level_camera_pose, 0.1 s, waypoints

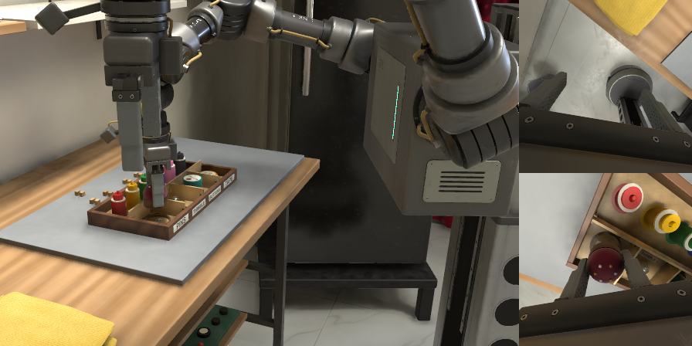R -204 466 1075, 0 100 0, -36 0 93, 48. L -125 196 605, 0 100 0, -1 0 100, 110. Camera 549, 1 36 93, 100 -2 0
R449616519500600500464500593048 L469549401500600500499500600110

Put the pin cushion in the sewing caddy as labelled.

R449617519500600500464500593039
